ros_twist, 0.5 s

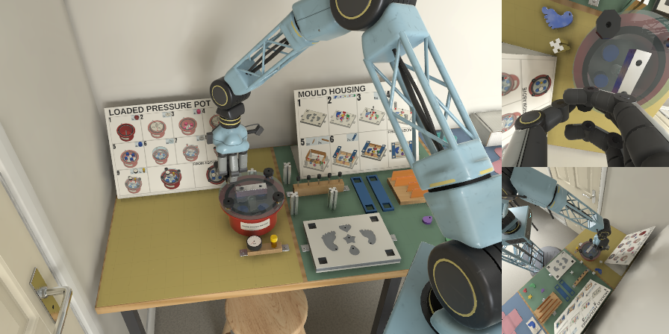R 746 -238 146, 6 8 -100, -77 64 0, 29, tips 0 -28 176, 30 -21 143, 0 24 178, -30 -20 144. Camera 137 536 974, 43 -64 -64, -85 -53 -4

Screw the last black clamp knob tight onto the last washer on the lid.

twist: {linear: {x: 0.001, y: 0.001, z: 0.002}, angular: {x: -0.04, y: 0.07, z: -1.52}}
gripper: {position: 0.011}
thumb: {thumb_x: 0.000, thumb_y: 0.006, thumb_z: -0.002}
index: {index_x: 0.000, index_y: 0.000, index_z: 0.000}
middle: {middle_x: 0.000, middle_y: -0.009, middle_z: 0.000}
ring: {ring_x: 0.000, ring_y: 0.000, ring_z: 0.000}
